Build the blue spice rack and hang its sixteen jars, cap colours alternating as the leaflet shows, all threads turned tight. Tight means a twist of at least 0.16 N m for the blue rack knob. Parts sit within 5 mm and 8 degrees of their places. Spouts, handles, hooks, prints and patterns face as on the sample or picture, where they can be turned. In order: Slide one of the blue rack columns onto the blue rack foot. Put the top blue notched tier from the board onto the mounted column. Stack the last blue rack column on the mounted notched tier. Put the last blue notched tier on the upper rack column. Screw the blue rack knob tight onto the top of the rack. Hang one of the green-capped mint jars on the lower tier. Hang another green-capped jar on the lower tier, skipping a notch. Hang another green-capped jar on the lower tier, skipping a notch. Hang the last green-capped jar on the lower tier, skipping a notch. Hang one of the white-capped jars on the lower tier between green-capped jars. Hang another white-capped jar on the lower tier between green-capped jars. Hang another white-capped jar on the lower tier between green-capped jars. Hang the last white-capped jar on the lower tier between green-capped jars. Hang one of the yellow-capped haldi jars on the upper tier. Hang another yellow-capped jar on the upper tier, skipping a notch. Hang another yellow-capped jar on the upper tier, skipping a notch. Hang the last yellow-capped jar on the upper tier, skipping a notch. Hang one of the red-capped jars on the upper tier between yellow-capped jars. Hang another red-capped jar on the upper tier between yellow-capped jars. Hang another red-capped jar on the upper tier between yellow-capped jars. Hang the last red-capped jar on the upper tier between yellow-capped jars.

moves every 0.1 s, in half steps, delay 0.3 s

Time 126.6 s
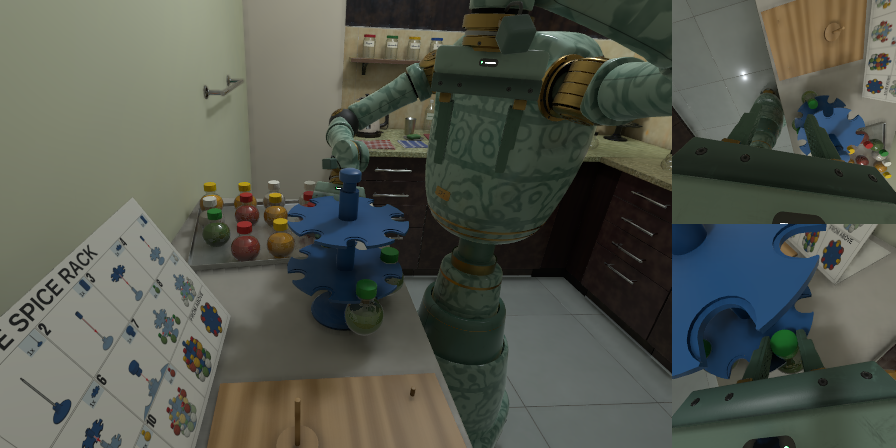C526 R505598441478566428404500529035e514558552 L543534368500600500408500539060e611504359

R564498485
R562498474
R557500469
R551500463
R543498461
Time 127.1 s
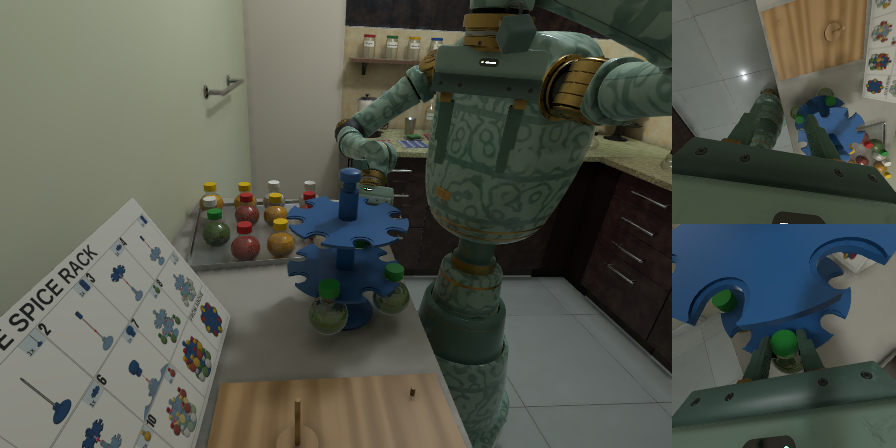C526 R522598438478566428404500529035e519565548 L543534368500600500408500539060e611504359

R531498467
R518498478
R507498489
R503498497
hold
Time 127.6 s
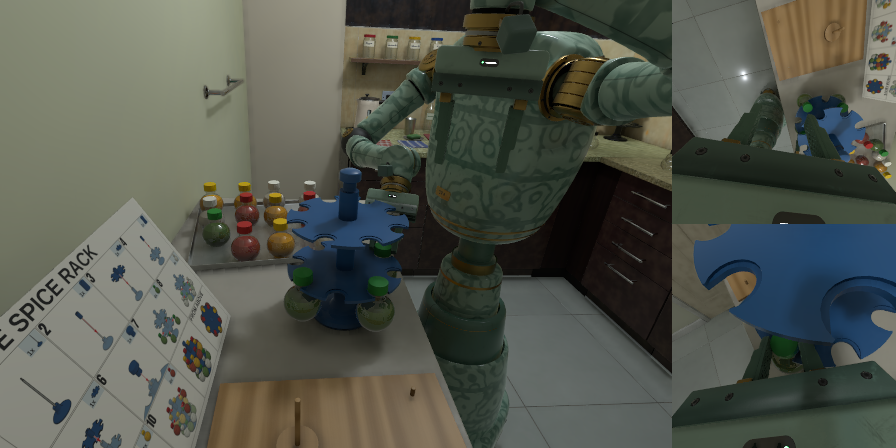C526 R532598430478566428404500529035e523568538 L544534368500600500408500539060e611504359

hold
hold
R500500502500500500521
hold
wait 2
R503494505
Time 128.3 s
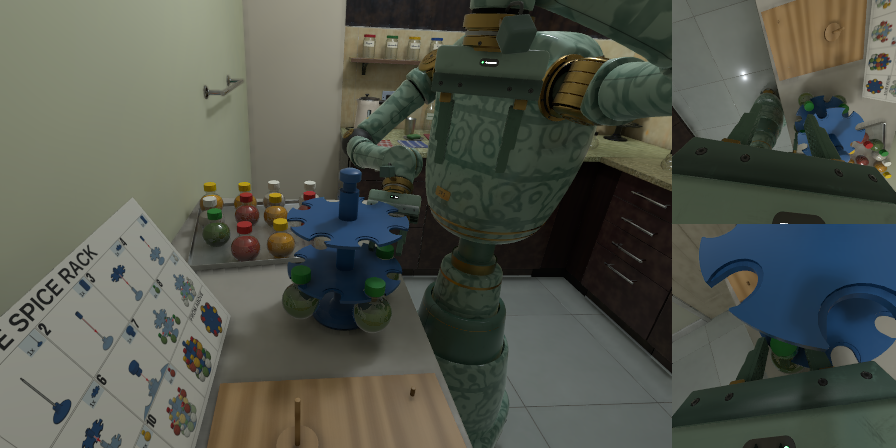C526 R532598429478566428404500529056e523568537 L544534368500600500408500539060e611504359

R505484514
R504472526
R498464539500502500500
R479468544500506502500e490496539
R450482543500512500500
R425494543500518500500
